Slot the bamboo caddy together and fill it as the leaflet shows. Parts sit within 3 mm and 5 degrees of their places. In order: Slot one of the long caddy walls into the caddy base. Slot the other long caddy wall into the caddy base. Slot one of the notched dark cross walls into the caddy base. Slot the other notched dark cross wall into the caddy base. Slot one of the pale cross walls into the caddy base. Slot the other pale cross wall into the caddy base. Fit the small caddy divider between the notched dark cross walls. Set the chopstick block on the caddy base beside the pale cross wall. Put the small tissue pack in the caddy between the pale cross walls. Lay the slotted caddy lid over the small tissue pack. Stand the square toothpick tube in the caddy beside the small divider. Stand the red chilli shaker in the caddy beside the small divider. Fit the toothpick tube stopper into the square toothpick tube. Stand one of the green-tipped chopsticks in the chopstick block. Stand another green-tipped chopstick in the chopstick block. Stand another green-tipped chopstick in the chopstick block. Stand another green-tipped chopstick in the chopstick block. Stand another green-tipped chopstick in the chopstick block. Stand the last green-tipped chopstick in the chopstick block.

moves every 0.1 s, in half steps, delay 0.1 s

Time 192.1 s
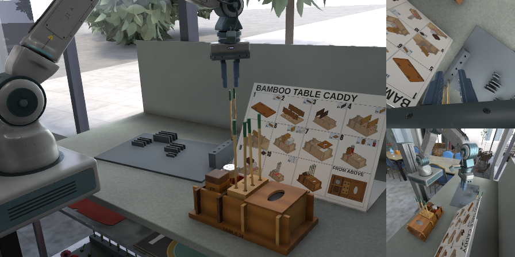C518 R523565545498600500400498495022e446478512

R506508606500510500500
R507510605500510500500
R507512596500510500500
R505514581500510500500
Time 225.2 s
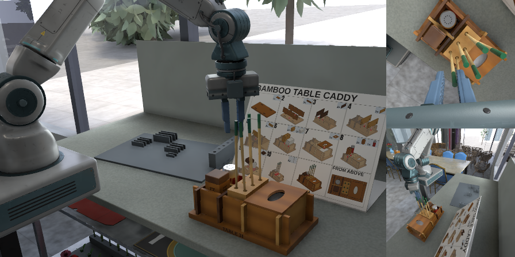C518 R519574466500600501600500509019e450478506

R490500499
R490500499
R491500501
R493500500
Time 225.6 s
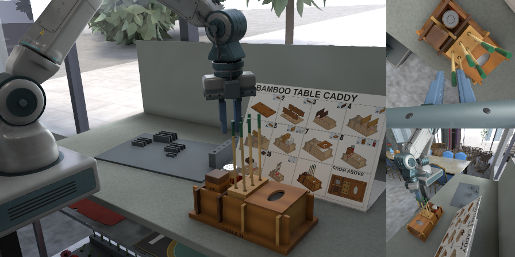C518 R517574466500600501600499509019e449477506

R495500499
hold
hold
hold
R503492501
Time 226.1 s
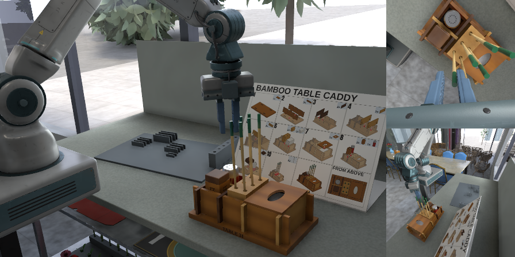C518 R516574466500600501600500509019e448477506

R507480500
R505466501
R503452501
R499442503
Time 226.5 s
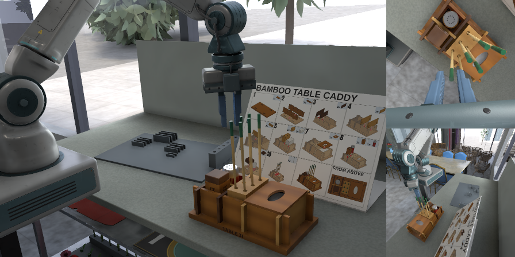C518 R517569466500600501600500509019e447476505

R500440507500500500540
R499442522500500500540e474486507
R496448533501502502540
R496460535501500502525
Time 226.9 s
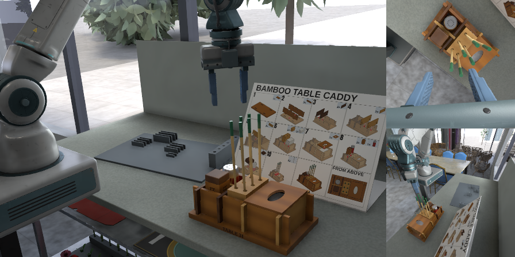C518 R517556469500600501600499508064e442472505

R497474525500500500500
R500488512
hold
hold
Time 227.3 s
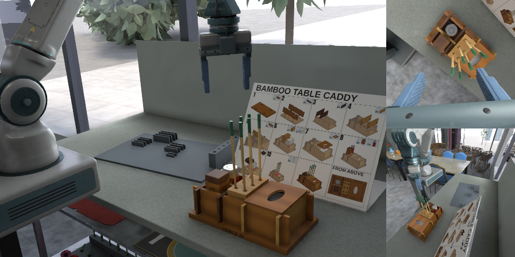C518 R516551474500600501600500508080e438470506

hold
hold
hold
hold
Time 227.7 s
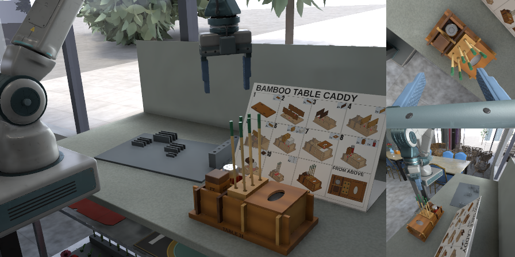C518 R516552473500600501600500508080e438470506

hold
hold
hold
hold
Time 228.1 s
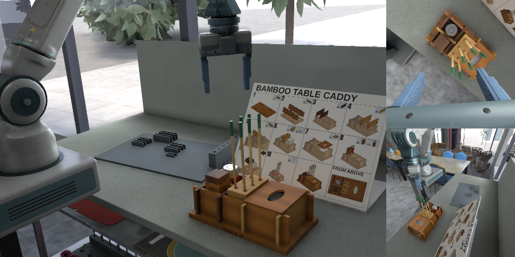C518 R516552473500600501600500508080e438470506

done
